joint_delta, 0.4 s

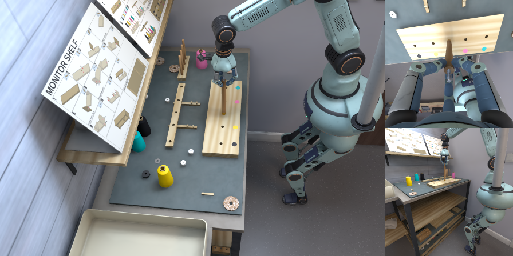R joints -13 14 94 -2 64 145, 463 109 1101, 0 0 -100, -66 -75 -1, 13, tips 0 -14 146, 13 7 146, -13 8 145. Torso joints 283. Base. Camera 463 1076 2053, 9 -61 -79, -100 -6 -8

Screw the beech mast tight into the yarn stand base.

R500502499499502706499t500520489i474486482m524485483 B500500500
